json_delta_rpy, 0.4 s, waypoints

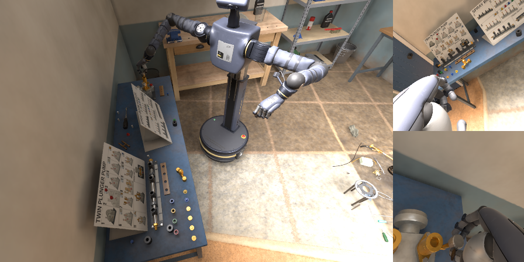R 408 -601 965, 0 1 -100, 47 -88 -1, 18, tips 13 31 124, 23 64 125, 6 64 125, -10 42 56, -22 42 51. L 418 460 1154, 0 0 -100, -88 48 0, 23, tips 17 -21 106, 16 -73 108, 6 -44 74, -10 -40 66, -21 -39 60. Base. Camera 1127 666 1860, -46 -44 -77, -66 75 -4

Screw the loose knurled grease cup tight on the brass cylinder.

{"right": {"position": {"x": 1.7, "y": -0.5, "z": -0.1}, "rotation": {"roll": -0.5, "pitch": 0.1, "yaw": -47.6}, "grip": 0.03, "thumb": {"thumb_x": 3.8, "thumb_y": 18.4, "thumb_z": -6.0}, "index": {"index_x": -1.3, "index_y": -8.3, "index_z": -2.4}, "middle": {"middle_x": -0.2, "middle_y": -8.0, "middle_z": -3.9}, "ring": {"ring_x": 0.3, "ring_y": -0.2, "ring_z": 0.1}, "little": {"little_x": 0.4, "little_y": 0.0, "little_z": 0.1}}, "left": {"position": {"x": 0.2, "y": 0.2, "z": -0.5}, "grip": 0.25, "thumb": {"thumb_x": -0.7, "thumb_y": 0.6, "thumb_z": 0.9}, "index": {"index_x": -0.1, "index_y": 0.5, "index_z": -0.3}, "middle": {"middle_x": 0.0, "middle_y": 0.0, "middle_z": 0.1}, "ring": {"ring_x": 0.0, "ring_y": -0.1, "ring_z": -0.3}, "little": {"little_x": 0.2, "little_y": 0.1, "little_z": 0.0}}, "base": {"forward": 0.1, "left": 0.0, "turn_left": 0.0}}
